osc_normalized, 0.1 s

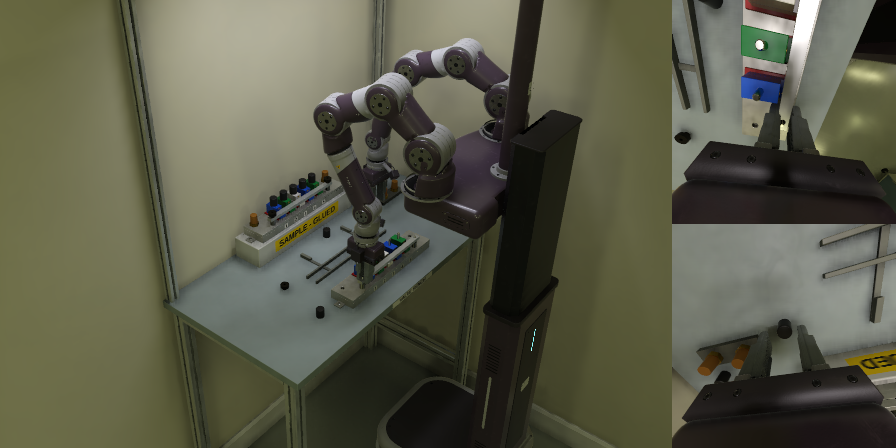R 453 -135 55, -1 0 -100, 8 100 0, 38. L 224 223 65, 1 0 -100, -100 0 -1, 16. Base. Camera -790 1575 1382, 53 -64 -56, -77 -64 0

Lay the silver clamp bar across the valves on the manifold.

[-0.003, 0.001, 0.001, 0.000, 0.000, 0.000, 0.19, 0.006, 0.002, -0.004, 0.000, -0.001, 0.013, 1.00, 0.000, 0.000, 0.000]
